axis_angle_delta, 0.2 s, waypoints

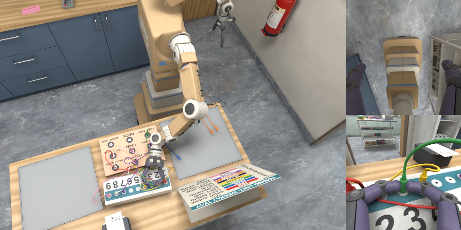R -275 -804 82, -36 -90 -25, -93 36 2, 5, tips 0 -11 130, 0 10 130. L 346 -19 187, 0 0 -100, 0 -100 0, 126, tips 0 75 146, 0 -74 147. Base. Camera -286 -1076 1310, 16 45 -88, 96 -27 3

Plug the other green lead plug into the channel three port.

right position: 0.0 0.1 0.1; rotation: -0.68 0.32 -0.66 0.1; gripper: 0.0; thumb: 0.0 0.6 -0.4; index: 0.0 -1.0 -0.6
left position: 0.0 0.1 0.0
base: 0.0 0.0 0.0
